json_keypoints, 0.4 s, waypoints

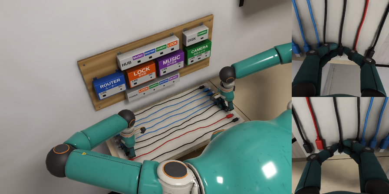R 423 -251 26, 5 -10 -99, 100 2 4, 13, tips 0 -15 145, 12 15 147, -12 14 147. L 421 270 25, 4 9 -99, -100 0 -4, 14, tips 0 17 145, 12 -15 146, -12 -14 146. Base. Camera -198 363 980, 66 -23 -71, -42 -90 -11
{"right": {"points": [417.9, -238.1, 145.3, 407.2, -250.9, 25.3, 439.7, -250.3, 26.8], "thumb": [0.0, -15.0, 145.5], "index": [11.5, 15.2, 147.1], "middle": [-11.5, 14.1, 147.1]}, "left": {"points": [415.3, 259.1, 144.5, 403.7, 270.4, 24.4, 437.5, 270.3, 25.9], "thumb": [0.0, 16.6, 144.7], "index": [11.5, -15.2, 146.2], "middle": [-11.5, -13.6, 146.4]}, "base": [0.0, 0.0, 0.000]}

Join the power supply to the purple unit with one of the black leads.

{"right": {"points": [417.2, -237.4, 142.2, 412.1, -250.2, 22.5, 432.1, -249.8, 23.3], "thumb": [0.0, -13.6, 145.4], "index": [11.5, 7.6, 147.2], "middle": [-11.5, 12.3, 147.0]}, "left": {"points": [416.0, 259.0, 141.0, 411.4, 270.3, 21.2, 431.4, 270.1, 22.1], "thumb": [0.0, 17.7, 145.9], "index": [11.5, -9.6, 146.5], "middle": [-11.5, -11.6, 146.9]}, "base": [0.0, -0.5, 0.000]}
